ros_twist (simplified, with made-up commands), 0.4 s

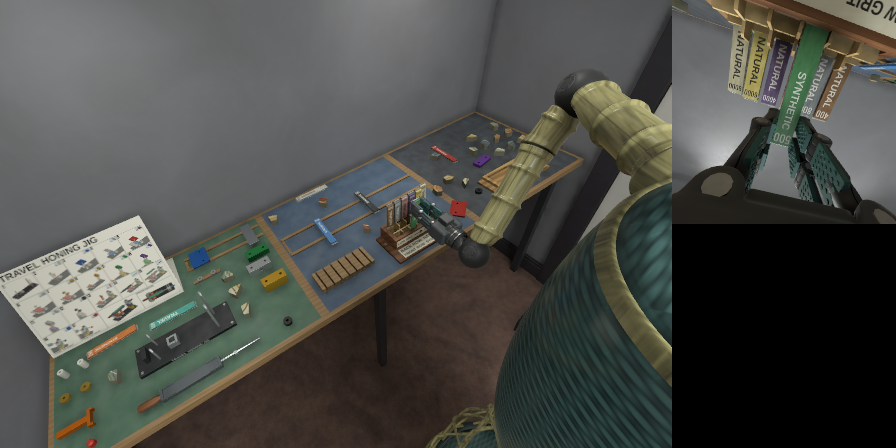R 667 -291 175, 99 -10 6, 10 99 0, 24. Base. Camera 135 365 954, 60 -37 -71, -61 -78 -11

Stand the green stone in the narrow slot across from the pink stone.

twist: {linear: {x: 0.004, y: 0.000, z: -0.020}, angular: {x: 0.01, y: 0.02, z: 0.00}}
gripper: {position: 0.016}
cmd_vel: {linear: {x: 0.000, y: 0.000}, angular: {z: 0.000}}
